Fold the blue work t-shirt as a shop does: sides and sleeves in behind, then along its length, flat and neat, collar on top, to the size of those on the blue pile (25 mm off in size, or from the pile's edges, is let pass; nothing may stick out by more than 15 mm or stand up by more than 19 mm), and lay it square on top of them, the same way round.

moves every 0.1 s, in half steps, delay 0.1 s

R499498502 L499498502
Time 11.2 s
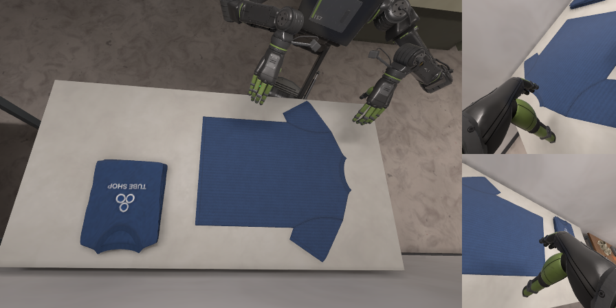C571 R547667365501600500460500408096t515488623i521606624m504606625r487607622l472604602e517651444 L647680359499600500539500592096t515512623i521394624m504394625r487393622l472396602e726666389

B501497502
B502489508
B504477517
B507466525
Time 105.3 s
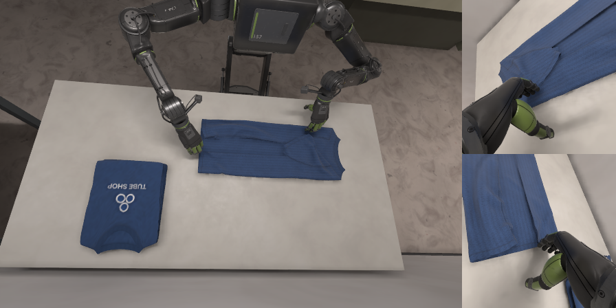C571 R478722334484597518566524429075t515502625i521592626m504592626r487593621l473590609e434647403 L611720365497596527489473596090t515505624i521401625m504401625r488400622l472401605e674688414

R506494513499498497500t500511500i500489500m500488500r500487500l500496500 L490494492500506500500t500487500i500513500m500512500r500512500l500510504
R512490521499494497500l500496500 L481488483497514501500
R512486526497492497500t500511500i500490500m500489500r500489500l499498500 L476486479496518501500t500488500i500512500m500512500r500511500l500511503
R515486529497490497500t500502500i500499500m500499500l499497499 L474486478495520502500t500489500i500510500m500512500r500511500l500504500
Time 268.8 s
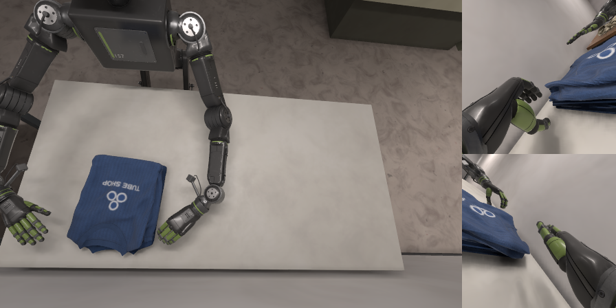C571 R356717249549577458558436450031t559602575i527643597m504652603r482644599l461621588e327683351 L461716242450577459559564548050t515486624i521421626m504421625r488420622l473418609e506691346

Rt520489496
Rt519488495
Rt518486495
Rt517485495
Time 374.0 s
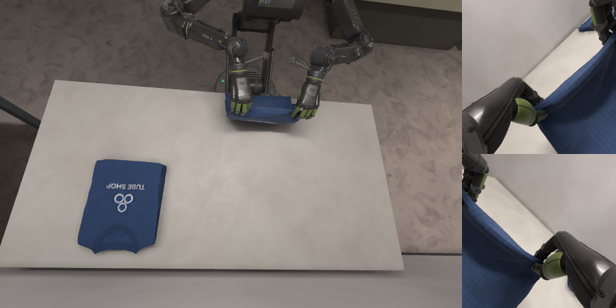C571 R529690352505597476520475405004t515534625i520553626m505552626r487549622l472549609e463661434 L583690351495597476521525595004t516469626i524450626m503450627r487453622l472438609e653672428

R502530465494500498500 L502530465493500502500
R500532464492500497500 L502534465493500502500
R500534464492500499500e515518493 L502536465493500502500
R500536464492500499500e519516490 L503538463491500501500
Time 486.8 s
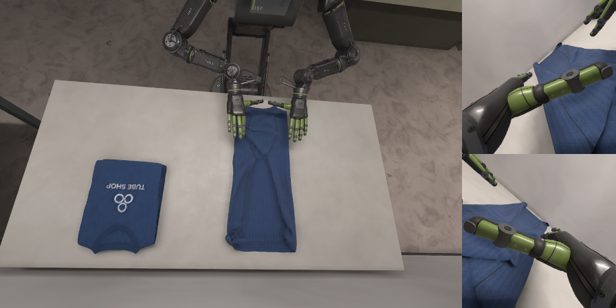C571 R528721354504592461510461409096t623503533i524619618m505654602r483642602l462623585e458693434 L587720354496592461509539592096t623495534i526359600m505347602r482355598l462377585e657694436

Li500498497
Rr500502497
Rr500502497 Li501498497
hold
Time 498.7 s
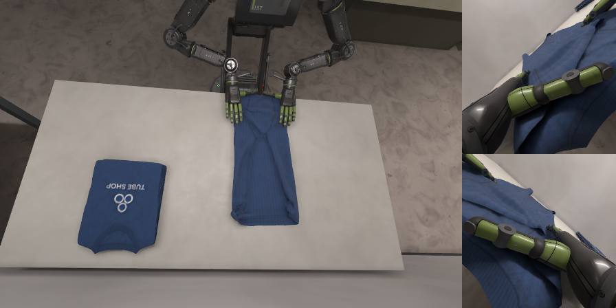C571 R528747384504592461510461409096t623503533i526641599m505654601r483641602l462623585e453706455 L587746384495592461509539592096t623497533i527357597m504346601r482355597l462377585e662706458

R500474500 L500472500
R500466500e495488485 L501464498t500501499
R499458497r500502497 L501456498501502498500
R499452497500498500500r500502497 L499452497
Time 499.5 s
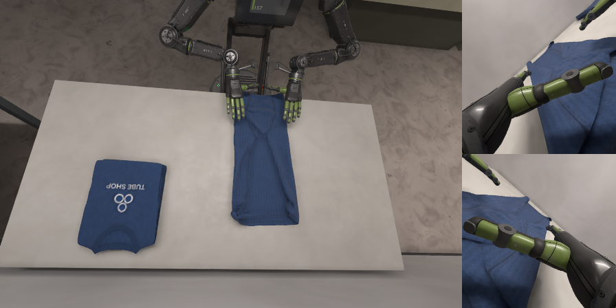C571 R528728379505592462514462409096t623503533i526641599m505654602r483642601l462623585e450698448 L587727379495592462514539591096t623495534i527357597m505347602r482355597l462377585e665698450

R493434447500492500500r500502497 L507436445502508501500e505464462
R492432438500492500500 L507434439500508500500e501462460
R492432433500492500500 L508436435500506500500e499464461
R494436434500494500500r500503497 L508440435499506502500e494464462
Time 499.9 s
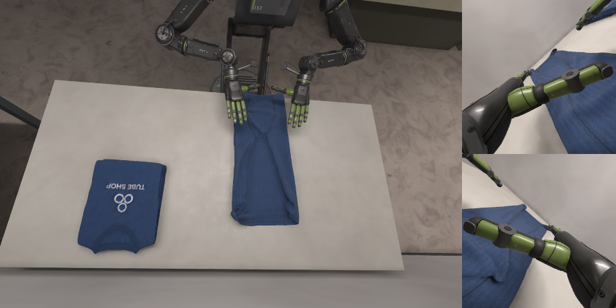C571 R526714366508593463519462409096t623503533i526641599m505654602r483641602l462623585e450689439 L589713366493593463519537591096t623495534i527357597m505347602r482355597l462377585e665690441

R494440439500494500500 L507446439499506502500
R494448445 L507452445500504500500
R494464464500498500500r499502497 L504466463500502500500
R496482486r499502497 L503484486
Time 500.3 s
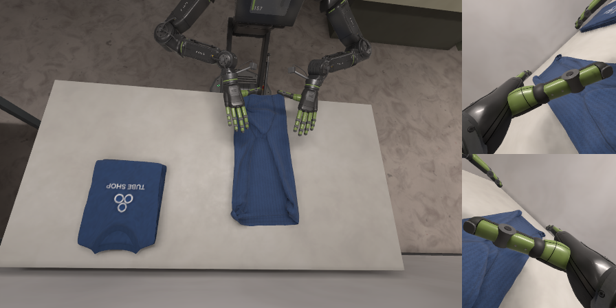C571 R525704354509593464522463410096t623503533i526641599m505654602r483644599l462623585e451683433 L590704354491593464522537590096t623495534i527357597m505347602r482355597l462377585e664684435

R500494500
Rr500502497
hold
hold
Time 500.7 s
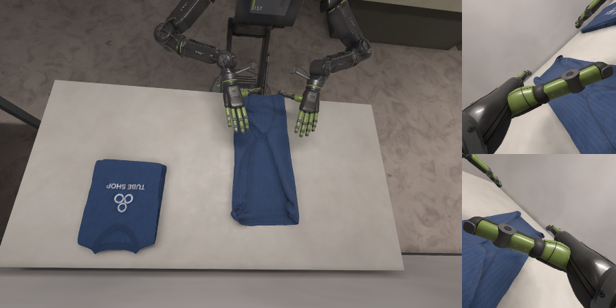C571 R525703353509593464522463410096t623503533i526641599m505654602r483642601l462623585e451683433 L590703353491593464522537590096t623495534i527357597m505347602r482355597l462377585e664684435

Rr500502497
R499500502 L500500500
hold
Rr500503497
hold
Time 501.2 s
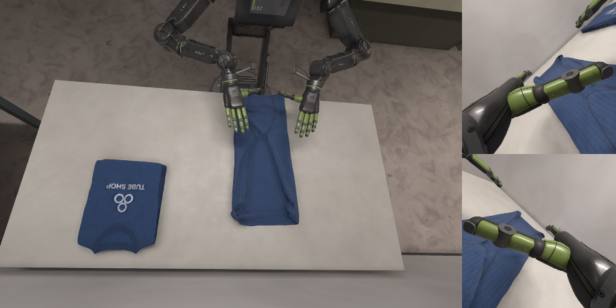C571 R525704353509593464522463410096t623503533i526641599m505654602r483642601l462623585e451683433 L590704353491593464522537590096t623496533i527357597m505347602r482355597l462377585e664684435

hold
Rr500502497 Lt495509519i498513514m500527519r504527520l506509510
Rr500502497 Lt478518549i494534526m499544523r505537524l510517516
Lt451521567i495532523l508514513
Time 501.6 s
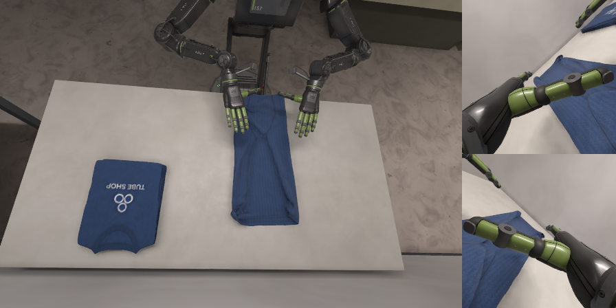C571 R525704353509593464522463410096t623503533i526641599m505654602r483643600l462623585e451683433 L590704353491593464522537590096t617504557i524371611m504372620r486378616l467385594e664684435

Rr499502497 Lt424513563i497520512m500520506
Lt419500540i499510504m500508501r501505501l502505503
hold
Rr500502497 Lr500501500
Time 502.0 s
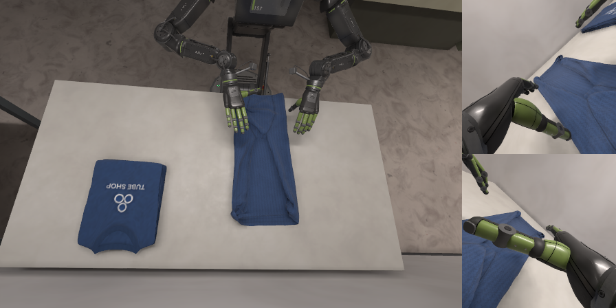C571 R525704353509593464522463410096t623503533i526641599m505654602r482642601l462623585e451683433 L590704353491593464522537590096t526514622i521397625m504394625r488393621l472398603e664684435

Lt489498501
hold
Rt496493516i498489511m499478517r503482514l505493508
Rt480484547i495468524m499461522r505466520l510481517
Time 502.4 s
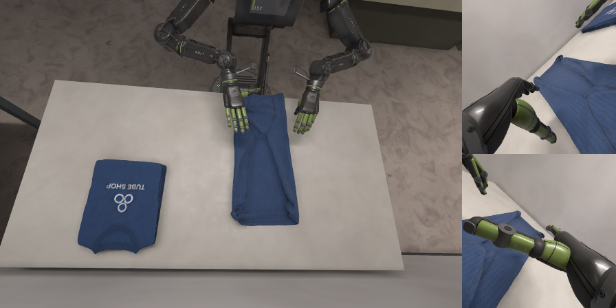C571 R525704353509593464522463410096t622501537i526639602m505649607r483637607l463622587e451683433 L590704353491593464522537590096t516513623i521399626m504394625r488393621l473399604e664684435

Rt455481567i495469521
Rt427488565i497481511m500480507l505489508
Rt414501543i499491504m500487503r500496500
hold
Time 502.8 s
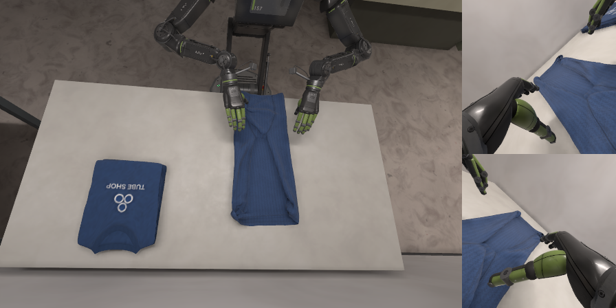C571 R525704353509593464522463410096t547482617i521609623m504612625r487607622l471603603e451683433 L590704353491593464522537590096t516512623i521399626m504394625r488393621l473399604e664684435

hold
Rt491503501
hold
Rt498500500
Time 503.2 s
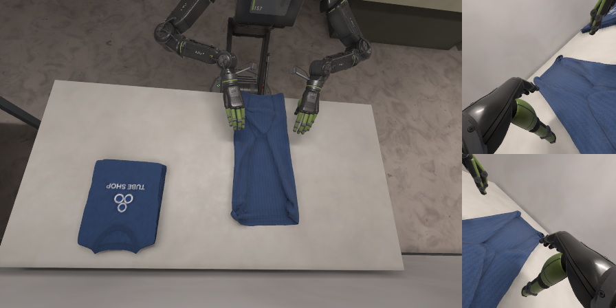C571 R525704353509593464522463410096t516488623i521606624m504606625r487607622l473601604e451683433 L590704353491593464522537590096t516512623i521399626m504394625r488393621l473399604e664684435

B505500500
B514500500
B524500500
B534500500
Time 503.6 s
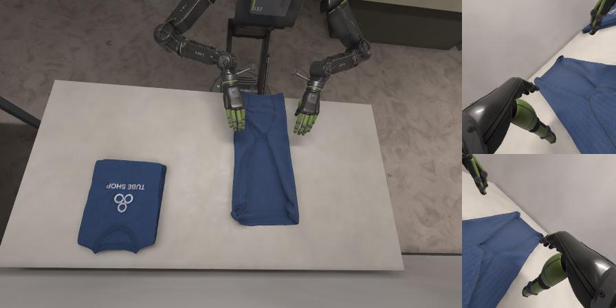C571 R525703349509593463522462410096t515488623i521606624m504606625r487607622l473601604e451683427 L590703349491593463522538590096t516512623i521399626m504394625r488393621l473399604e663684429

B542501500
B547501500
B551501500
R501498503 B554500500
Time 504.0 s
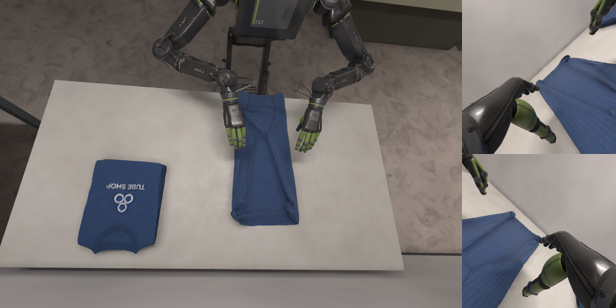C571 R525704327509593464522463410096t515488623i521606624m504606625r487607622l473601604e452683407 L591704327491593464522537590096t516512623i521399626m504394625r488393621l473399604e664684409

B555500500
B553500500
B550501500
B546501500
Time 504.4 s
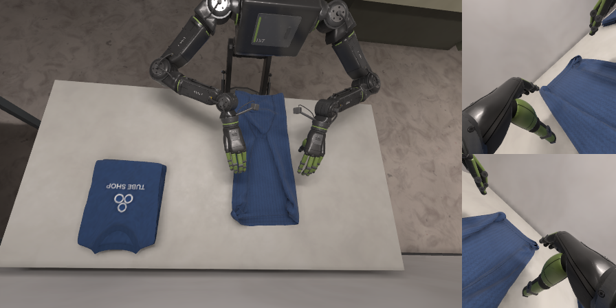C571 R525704304509593464522463410096t515488623i521606624m504606625r487607622l473602604e452683383 L591704303491593464522537590096t516512623i521399626m504394625r488393621l473399604e664684385

B540501500
B532500500
B522500500
B512500500
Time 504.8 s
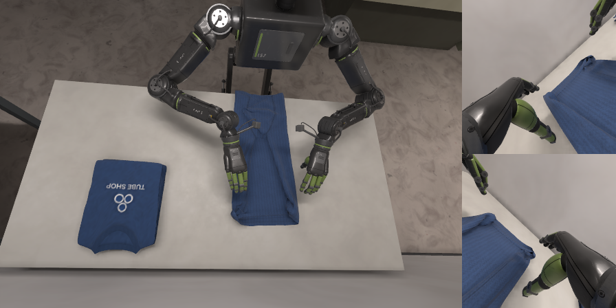C571 R526704289509593464522463410096t515488623i521606624m504606625r487607622l473602604e452683369 L591704289491593464522537590096t516512623i521399626m504394625r488393621l473399604e665684371

hold
hold
hold
hold
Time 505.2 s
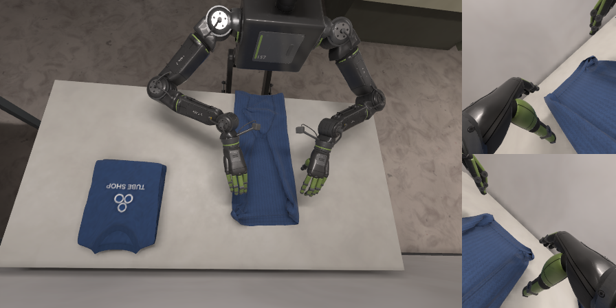C571 R526703289509593463522462410096t515488623i521606624m504606625r487607622l473602604e452683368 L591703289491593463522538590096t516512623i521399626m504394625r488393621l473399604e665684370

hold
hold
hold
hold
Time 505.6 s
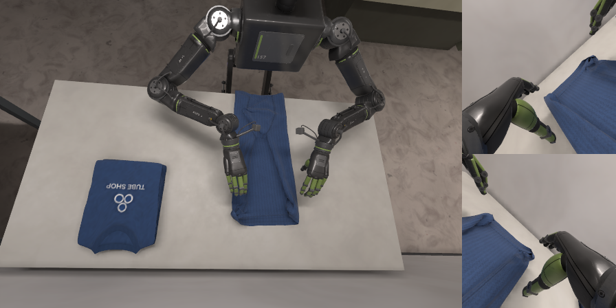C571 R526704288509593464522463410096t515488623i521606624m504606625r487607622l473602603e453683368 L591704288491593464522537590096t516512623i521399626m504394625r488393621l473399604e665684370

hold
hold
R501498492t500514502i500489502m500492500r500492500l500492504 L499498491t499490501i500506500m500509500r500509500l499508504
R504498482502500501500t500517502i500485502m500488500r500488500l500489505 L498498482502500501500t499486501i500509500m500512500r500513500l499511505
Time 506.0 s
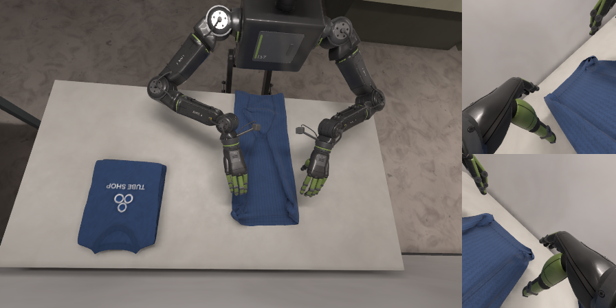C571 R526704288509593464522463410096t515491624i521603625m504604625r487605622l472600605e453683368 L591704288491593464522537590096t515511623i521399626m504396625r488396621l473401605e664684369

R504498476504498501500t500515501i500487501m500489500r500488500l500489504 L495498477503502499500t500486501i500510499m500512500r500512500l500511504
R505500474t500510500i500491499m500488500r500488500l500490502 L497500473503502499500i500509499m500512500r500513500l500511502
R504498470502498501500t500510500i500492499m500488500r500488500l500486501 L498500470503502499500i500511500m500512500r500513500l500512500
R508498467504498501500t500512500i500490500m500488500r500488500 L497498467504500499500t500497498i500513500m500512500r500512500l500510500
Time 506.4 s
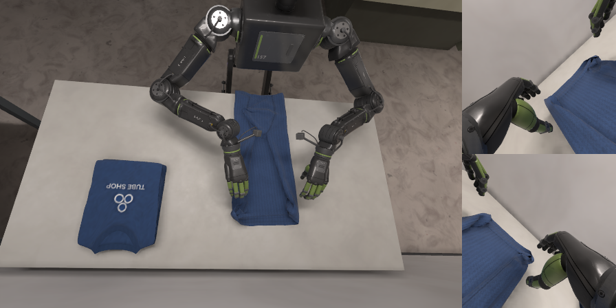C571 R527704282509594466523465409063t515509625i521586625m504588625r487588622l472584609e456682364 L590704281491594466524535591067t515496625i521414625m504413625r488414621l472418610e661683366

R506498464t500510500i500488500m500488500r500488500l500495500 L495498466504500499500t500491499i500512500m500512500r500511500l500503500
R506498464502500501500t500500499i500498500m500499500r500494500l500501500 L496498464503502499500t500488500i500505500m500505500r500505500l500502500
R506498464504500501500t500506499i500496499m500498499r500495500l500499500 L496500464503502499500t500488500i500503500m500505500r500504500
R506498464504498501500t500500499i500498500m500499500 L496498464503502499500t500496500i500503500m500502500
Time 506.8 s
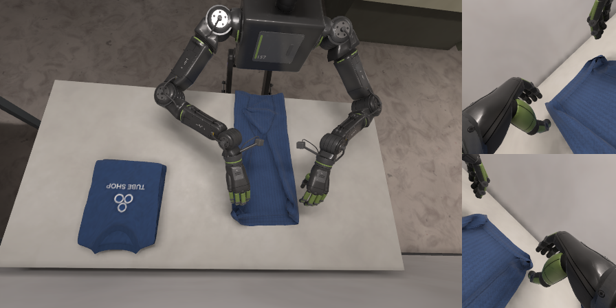C571 R528704273508595469524468408048t515516624i521578625m504580625r487577622l472579609e461681359 L589704273492595469525532591046t515485624i521424625m504423625r488423621l472423609e656682361

R506498466504498501500t500507500i500494500m500495500 L496498464504502499500t500497500i500501500m500502500
R506498466t500500501i500498500 L497498465t500496500i500503500m500501500
R507496468502498501500t500504500i500498500m500499500 L496500469502500501500t500489498i500505499m500503499
R504498472t500499500i500501500m500498500 L495500473503500499500t500498500i500501500m500501500
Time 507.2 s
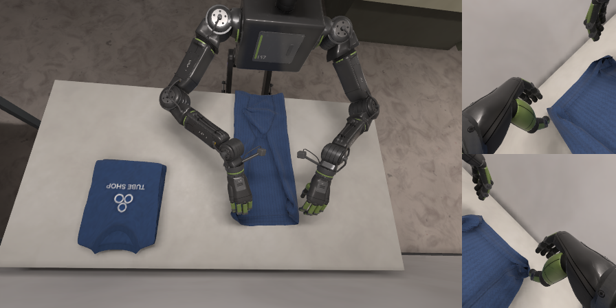C571 R530704264508596472526471408039t515521624i521574625m504576625r487575622l472577609e467679355 L588704264492596472526529592033t515476623i520429625m504427625r488425621l472423609e651680357

R502498475502500501500t500499500 L497498478503502499500t500502500i500497500m500499500
R504498482502500501500 L498498482
R503496492 L500496489m500499500
hold
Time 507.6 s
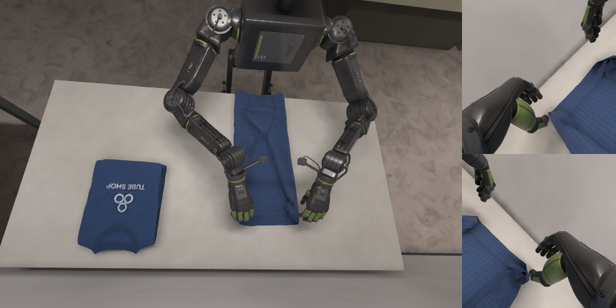C571 R530704261508596473526472408039t515520624i521575625m504574625r487575622l472577609e470677352 L588704261492596473527528592040t515480624i521426625m504425625r488425621l472423609e648679354

R499498502
hold
hold
hold
R501502504502500501500t500505500i500495500m500495500r500495500l500495500 L498500506503506499500t500503500i500498500m500498500r500498500l500498500
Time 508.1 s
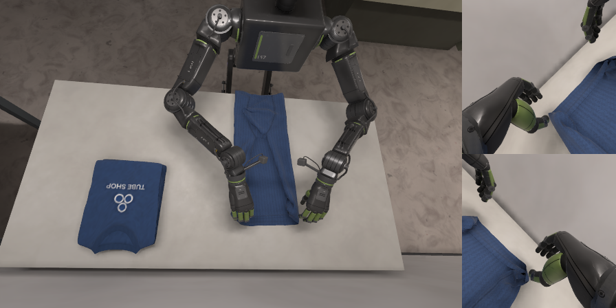C571 R530704261507596473526472408040t515520624i521575625m504574625r487575622l472577609e470677352 L588704261492596473527528592040t515480624i521426625m504425625r488425621l472423609e648679354

R499508508504502501500 L496504511503512499500
R499510510504502501500t500505500i500495500m500495500r500495500l500495500 L497504514503516497500
R500512511506502502500t500504500i500495500m500495500r500495500l500495500 L497506516505520498500e509486499
R500514511506504502500t500504500i500495500m500495500r500495500l500495500 L494506517505522498500e507488498
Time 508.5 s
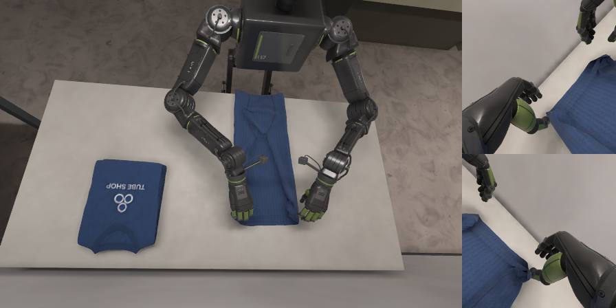C571 R530707262506597476525475407029t515525624i521569625m504569625r487570622l472572609e470678353 L587706263491597477536525590044t515483624i521424625m504424625r488423621l472422609e649677354

R500518511506504502500t500504500i500495500m500495500r500495500l500495500e503498497 L495508520505524498500
R500520511506504500500t500505500i500495500m500495500r500494500l500495500 L493510521505526498500
R499520510508504501500t500505500i500495500m500495500r500495500l500495500 L493510521506528496500
R500522513508504503500t500504500i500495500m500495500r500494500l500494500 L492512523508528496500
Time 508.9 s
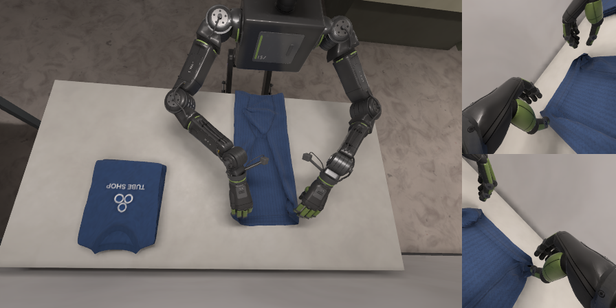C571 R530711264505598481523480405017t515530625i521563625m504562625r487563622l472565609e471678352 L586708267490598482553520582044t515483624i521424625m504423625r488423621l472422609e651676355

R500524511508504503500t500505500i500495500m500495500r500495500l500494500 L491514525508528496500
R502526511508504503500t500505500i500496500 L491516526508530496500
R502526511508504501500t500501500i500499500m500499500 L490516528506530496500
R500528513508506501500t500506498i500496499m500498499 L489518530504530495500
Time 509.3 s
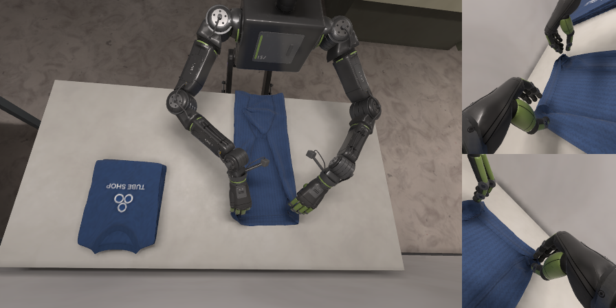C571 R530717267502599486520486403006t515536625i521557626m504557625r487557622l472558609e472680352 L584712272490599490571514569044t515483624i521424625m504423625r488423621l472422609e650677355

R500528513508506501500t500501500i500499500m500499500 L489520532505530493500
R500528511506506502500t500505499i500497500m500499500 L491518531505530493500
R501528509506506502500t501507498i500497499m500498499 L493518527504528495500
R501526504506504502500t500499500i500501500m500501500 L493514519504524495500
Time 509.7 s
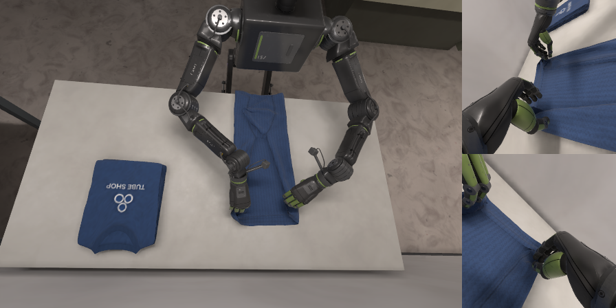C571 R530724269501600492515492402000t515540624i521555625m504556625r487557622l472558609e474683353 L582717279493600495585508552044t515483624i521424625m504423625r488423621l472422609e648678354

R501522503506502502500i500502500m500501500 L496512511504518495500
R499520502 L496508505503514497500
R499518502503502499500 L499506504501510498500
R499516502 L499504504501506498500
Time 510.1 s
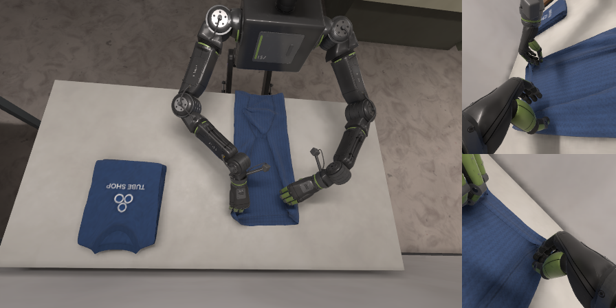C571 R530730269500600496514496401003t515538624i521556625m504556625r487557622l472558609e476684353 L581720281496600498591504540044t515483624i521424625m504423625r488423621l472422609e646678353

R501512503500500500500t500502500i500499500r500494500l501495500 L499502504501504498500
Rt500506498i500497499m500499499
R499500502t501508497i500496498m500498499
Rt501505498i500497499 L501498503500500500500
